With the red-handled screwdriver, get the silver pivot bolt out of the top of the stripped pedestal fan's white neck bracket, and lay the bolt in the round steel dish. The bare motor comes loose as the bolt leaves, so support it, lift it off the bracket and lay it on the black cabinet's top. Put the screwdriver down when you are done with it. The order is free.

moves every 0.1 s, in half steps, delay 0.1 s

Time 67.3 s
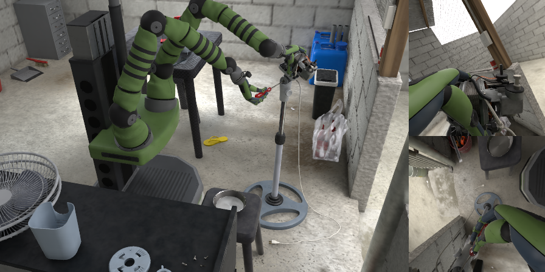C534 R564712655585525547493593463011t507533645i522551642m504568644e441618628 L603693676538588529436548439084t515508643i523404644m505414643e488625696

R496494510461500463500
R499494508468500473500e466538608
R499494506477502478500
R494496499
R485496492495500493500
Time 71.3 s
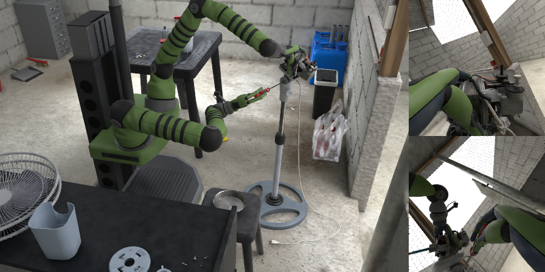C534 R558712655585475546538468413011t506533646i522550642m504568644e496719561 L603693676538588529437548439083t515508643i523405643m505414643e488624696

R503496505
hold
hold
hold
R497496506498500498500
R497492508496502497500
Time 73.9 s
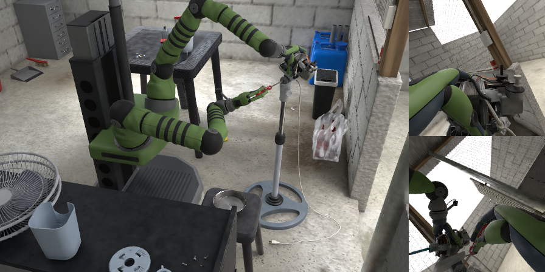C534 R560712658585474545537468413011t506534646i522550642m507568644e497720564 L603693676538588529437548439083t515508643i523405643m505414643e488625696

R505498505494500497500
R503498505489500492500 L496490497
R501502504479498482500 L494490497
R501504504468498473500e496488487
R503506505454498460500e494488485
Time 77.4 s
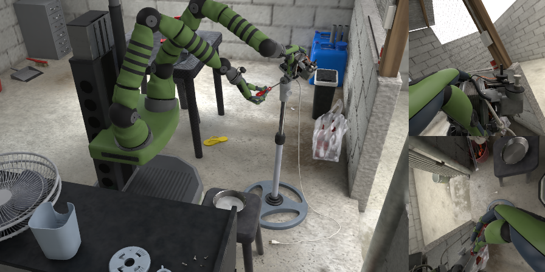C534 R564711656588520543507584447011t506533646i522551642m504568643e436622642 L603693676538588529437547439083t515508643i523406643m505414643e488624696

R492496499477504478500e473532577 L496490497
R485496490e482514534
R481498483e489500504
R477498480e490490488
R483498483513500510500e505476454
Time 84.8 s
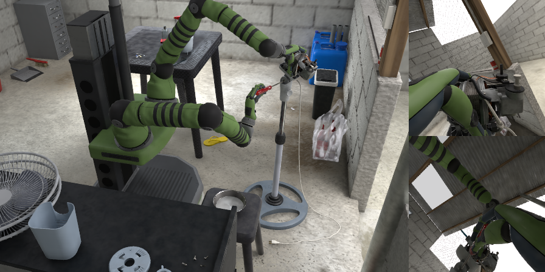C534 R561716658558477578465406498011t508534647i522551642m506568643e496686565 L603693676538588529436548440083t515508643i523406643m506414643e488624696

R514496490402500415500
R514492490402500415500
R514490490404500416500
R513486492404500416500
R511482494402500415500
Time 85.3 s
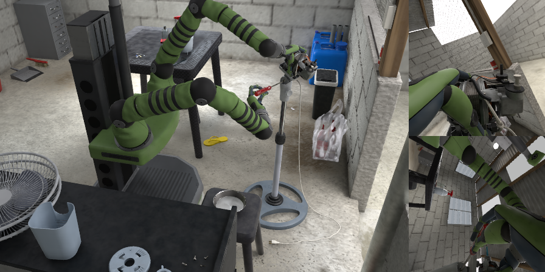C534 R563717656551502586420464549011t508534647i522551642m506568643e489661572 L603693676538588529436548440083t515508643i523406643m506414643e488624696

R509480495402500415500
R507478497402500415500
R506476501402500415500
R504476503402500415500t503526496m499473487
R501476506402500415500
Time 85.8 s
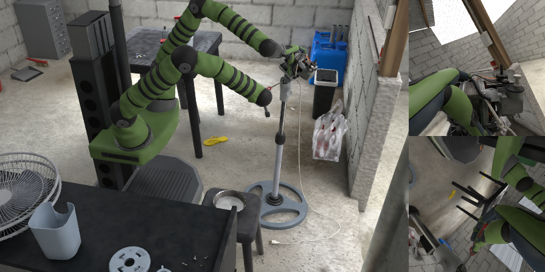C534 R565715654561526575426553542011t508534647i522551642m505568643e471634585 L603693676538588529436548440083t515508643i523406643m506414643e488624696

R499478508404500416500
R496480510413500423500
R494482511424500433500
R496486512433502440500t501526495i500498499
R496488513440502446500
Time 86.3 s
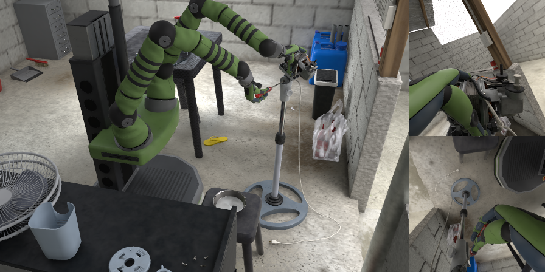C534 R565713654576529559466594498011t508534647i522552642m503568643e455621597 L603693676538588529436548439083t515508643i523406643m506414643e488624696

R496490513444502448500
R494490513447500451500t500525496i500499500
R494490511449500451500
R496490512453500454500
R496492512456502458500e457530639
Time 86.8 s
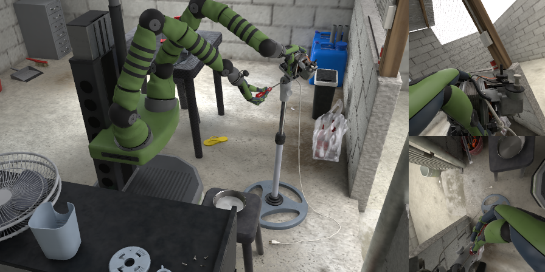C534 R564711655585520548504590456011t508534646i522551642m503568643e441618628 L603693676538588529436548439083t515508643i523406643m506414643e488624696

R496492510463502466500e468532612
R493494505474502473500
R488494496t499524496m502473487
R484496489495500493500
R481496483 Lt502466502i500513502m499519494
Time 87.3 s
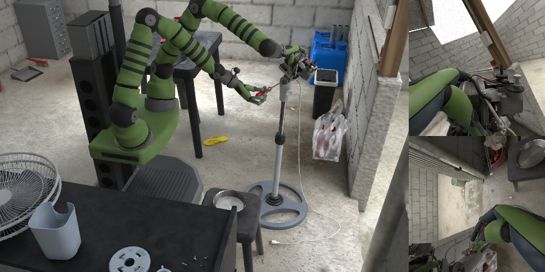C534 R562710655589514544518578440010t506534646i522550642m506569643e435622643 L603693676538588529436547439083t515508643i523406643m506414643e488624696

R481498483507500505500
R488498484521500518500
R498498488539500535500
R504498488553500547500t504524497i500501500m499472486
R506500489562500557500
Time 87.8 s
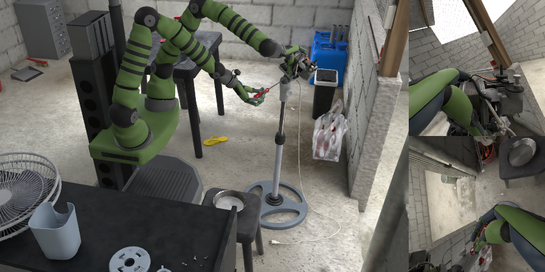C534 R561711652586520547503590456011t504534645i522550642m507569644e439617626 L603693676538588529437547439084t515508643i523405643m505414643e488624696

R506500491567500560500
R506500491571498562500t505525497
R504502490575498565500e568528392
R504504490582496572500e579542412
R503508494589496577500
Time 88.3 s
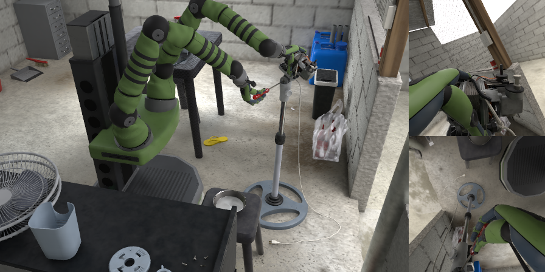C534 R561713651574530560458591507011t505534645i522551642m507569644e452619599 L603693676538588529437548439084t515508643i523405643m505414643e488624696

R503510496594498582500t506525497
R503514496596498582500
R500514498596498582500
R498516500596498582500
R493514503596498582500
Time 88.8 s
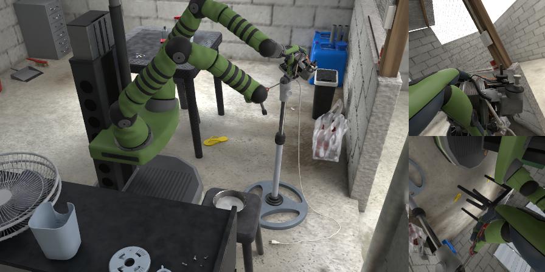C534 R561716651559523578421536549011t506534646i523551642m507569644e470633588 L603693676538588529437548439084t515508643i523405643m505414643e488624696

R491514507596498584500
R491512509598500585500
R488510510598500585500
R488508510598500583500
R486504512596500582500
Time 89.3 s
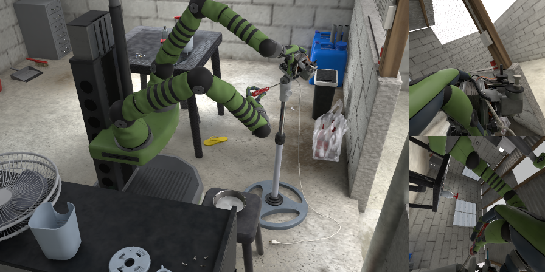C534 R559717653551498586427447543011t506534646i523551642m507569643e488658576 L603693676538588529437548439084t515508643i523405643m505414643e488624696

R486502514596500582500
R486498514596500584500
R486496514596500584500
R486492512596500584500t506526497
R488488510594502582500
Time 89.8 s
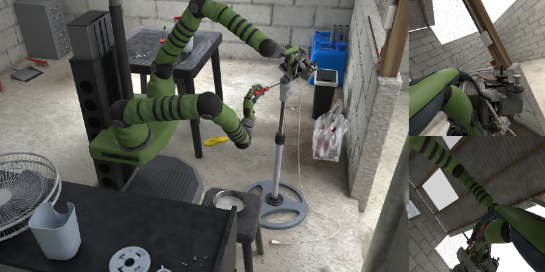C534 R557715656563473573485404477011t507534646i523551642m507568643e496685567 L603693676538588529437548439084t515508643i523405643m505414643e488624696

R491486509594502582500
R491484507594502582500
R493484505590500581500
R493484503576500569500e496594475 Lt501466501i500515501m501519494
R496486501558500552500e494586477
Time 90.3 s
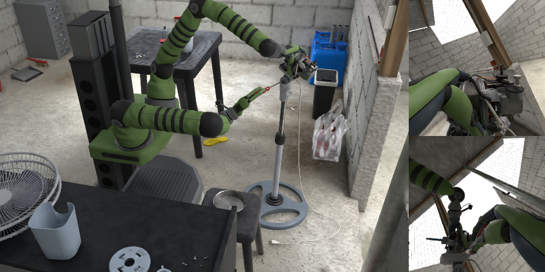C534 R557712656581474553535447422011t508534647i523551642m507568643e497703562 L603693676538588529437548439084t515508643i523405643m505414643e488624696

R500492502536500530500e496566489
R501494504
R503496505504500503500
R503496505
Lt503467502
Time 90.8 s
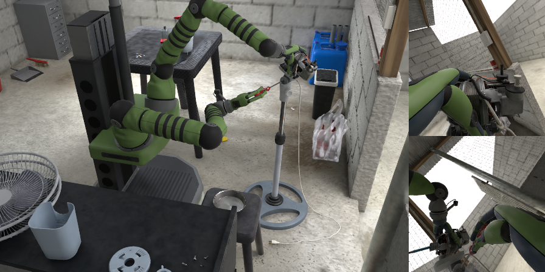C534 R558712656584478549541465415011t508534647i523551642m507568643e497711561 L603693676538588529437547439083t514508643i524406643m506414643e488625696

hold
hold
R498498502496500501500
R498498502492498501500
R499498504
R501498504t503526496
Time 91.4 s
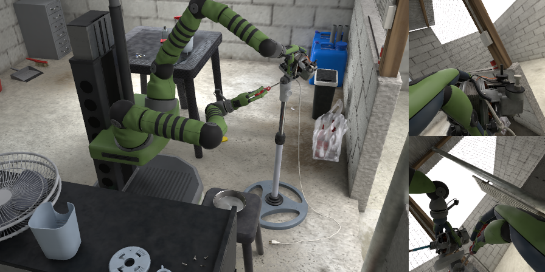C534 R558712657584479550541464416011t508534647i523551642m507568643e497710561 L603693676538588529437547439083t514508643i524406643m506414643e488625696

hold
R500498502
hold
hold
R500498500
R502498500502500500500
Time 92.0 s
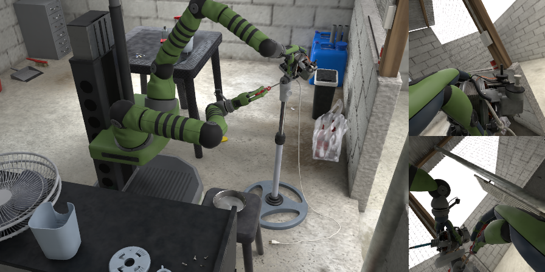C534 R559712657584480551541462417011t507534647i523551642m507568643e497710561 L603693676538588529437547439083t514508643i524406643m506414643e488625696

hold
R504496503
R503496505 Lt504466502i498513502m499519494
R503498505
R503498505
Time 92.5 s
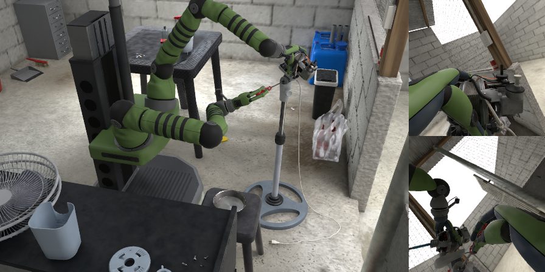C534 R560712658584479551541463417011t507534647i523551642m507568643e497710561 L603693676538588529437548439084t515508643i523404643m505414643e488625696

hold
hold
R498496502
R494496499
R492496497
R492496497
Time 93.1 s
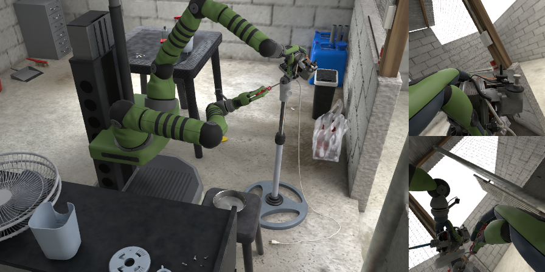C534 R559712658584480551542463417011t507534647i523551642m507568643e497710561 L603693676538588529436548439084t515508643i523404643m505414643e488625696

R494496497
hold
R500498500
Lt502466502i500515501
hold
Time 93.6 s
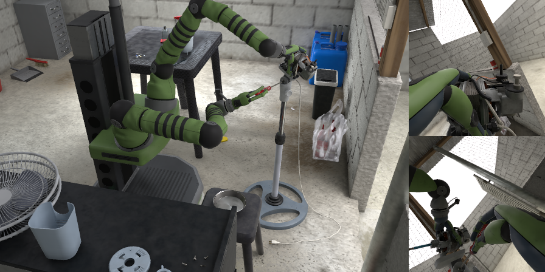C534 R559711657584480551542463417011t507534647i523551642m507568643e497710561 L603693676538588529436548439083t515508643i523405643m505414643e488625696

hold
L496490499
R498498502
R499498504
R501498504
R503498505
R503498505
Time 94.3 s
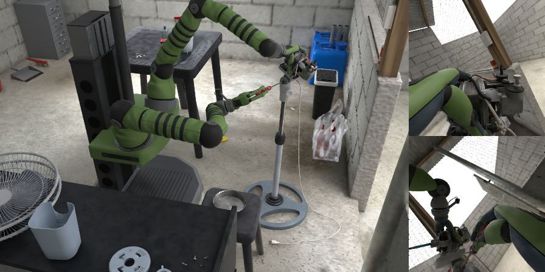C534 R560712658584480551542463417011t507534647i523551642m507568643e497710562 L603693676538588529437547439083t515508643i523405643m505414643e488625696

hold
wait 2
R502498502
R505498505
R505498507496498497500t505526496m498473488
R503500507489498490500
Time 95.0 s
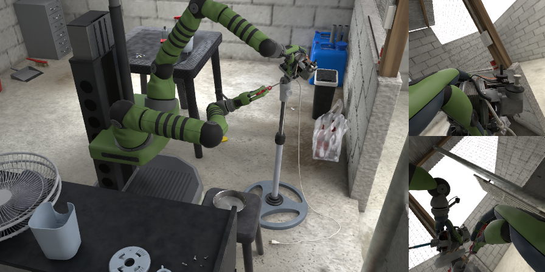C534 R560712658584479551541463417011t507534647i523551642m506568643e497710562 L603693676538588529437548439083t515508644i523405643m505414643e488625696

R501502504479498480500
R501504504468500471500
R502506502456500460500
R504508503443500450500t502526495i500498499m501474488
R506510501427498436500e496454497
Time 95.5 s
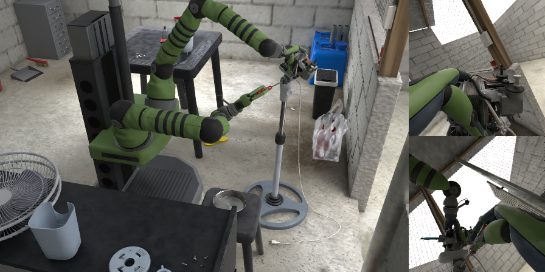C534 R560713659579475556529435430011t510534647i523552642m503568643e497703563 L603693676538588529436548439083t515508644i523405643m505414643e488625696

R506512499415498423500e493454493
R507514497406498418500t500525496i500500501m502474489e491442494
R509512495404498416500e492422509
R511508494404498416500t499525495
R513506492404498416500
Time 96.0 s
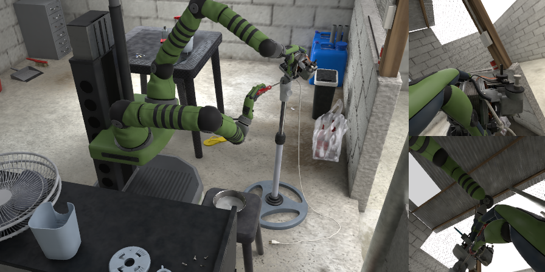C534 R561715658563476574477403487010t510535647i523551642m504568643e496689563 L603693676538588529436548439083t515508644i523405643m505414643e488624696

R514502490402498415500
R514500490402500415500
R514496490402500415500
R514492490402500415500t499524496i500500499e461376552
R514488490402502417500e452370561
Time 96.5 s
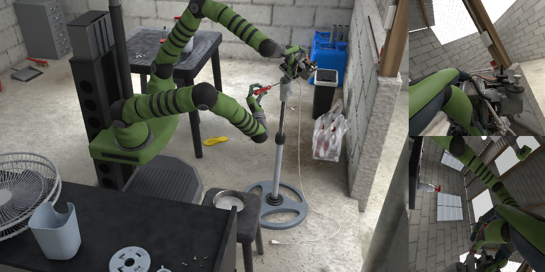C534 R562717656553496585426449544010t508535646i523551642m504569644e490665570 L603693676538588529436548439083t515508644i523405643m505414643e488624696

R511484492402502415500
R511482494402502415500
R509478495402502415500
R506478499404502416500
R504476501404502416500
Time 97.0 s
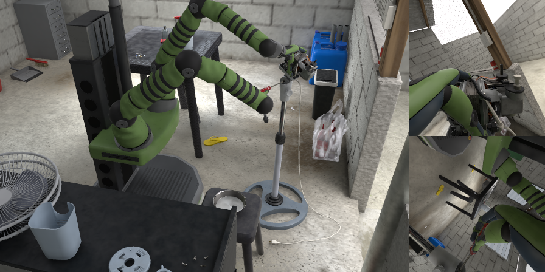C534 R564716654559520578422538549010t507535646i523551641m505569644e475638583 L603693676538588529436548439083t515508644i523405643m505414643e488624696

R501478504405502414500
R499478506404502416500t500524496m500472487
R497480508412502421500
R496480510419502426500
R494484511426502431500t505525497i497489494m502477492
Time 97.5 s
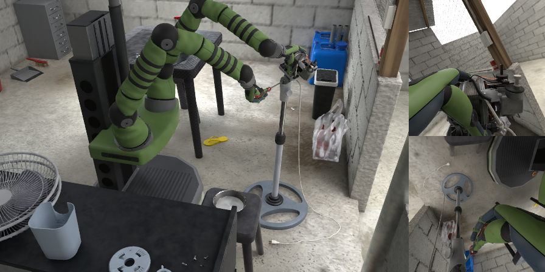C534 R565713654575527561465594501010t507535646i523551641m503569644e455621598 L603693676538588529436548439083t515508644i523405643m505414643e488624696

R494486513431502436500
R494488513437502441500t502525496i499496498m502475489
R496488512440502444500i500501501m501474489
R496490512448502449500e455512643
R496490512454502456500e467520618
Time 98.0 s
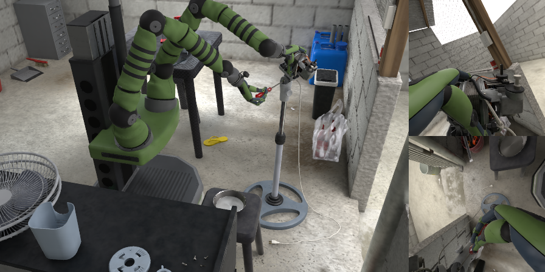C534 R564711655585519550506590456008t508535646i521546639m506569644e442618625 L603693676538588529436548439083t515508644i523405643m505414643e488625696

R497490508463502464500e477522592
R495492503472502473500
R488494496
R484496489493500491500
R480496485
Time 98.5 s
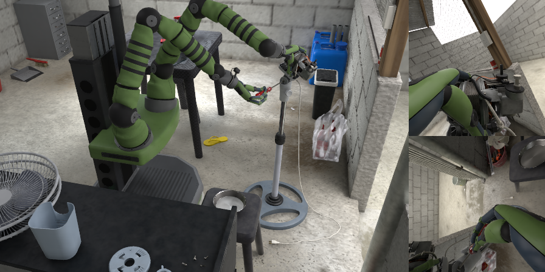C534 R562710655588513546520578440008t507535646i521546639m506570644e438621638 L603693676538588529436547439083t515508644i523406643m505414643e488625696

R481496483506500503500
R488498484521500518500
R498498488539500533500
R504500488553500547500
R506500491562500555500
